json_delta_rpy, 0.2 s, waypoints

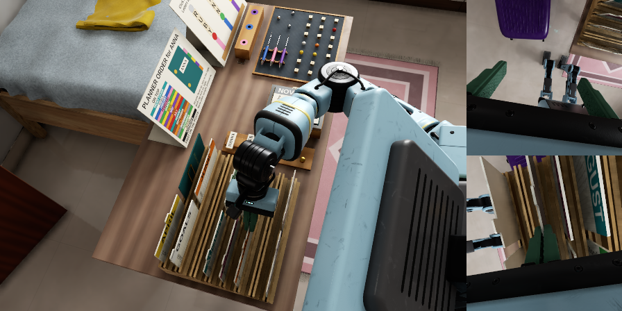R 465 -84 131, -2 40 -92, 100 1 -1, 2. L 370 225 389, 0 0 -100, 0 -100 0, 110. Base. Camera 356 151 1036, 20 -40 -89, -95 -29 -9

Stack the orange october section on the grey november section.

{"right": {"position": {"x": 0.0, "y": 0.0, "z": 16.0}, "rotation": {"roll": 0.0, "pitch": -0.1, "yaw": 0.0}, "grip": 0.00}, "left": {"position": {"x": 0.1, "y": 0.0, "z": 0.0}}}
